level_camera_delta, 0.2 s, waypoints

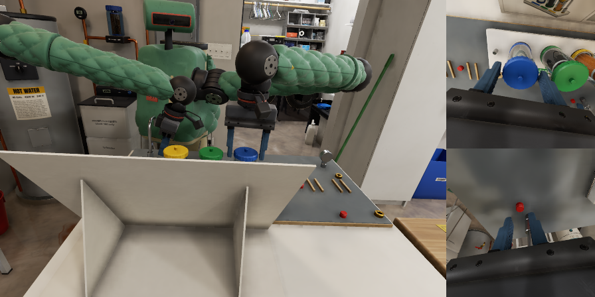R -179 351 706, -31 95 -1, 2 0 -100, 28. L 71 253 514, 0 100 0, -99 0 10, 67. Base. Camera 1314, 3 43 90, 100 -6 0

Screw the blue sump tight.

R501500500500501500500 L500500500500421500500 B500500500
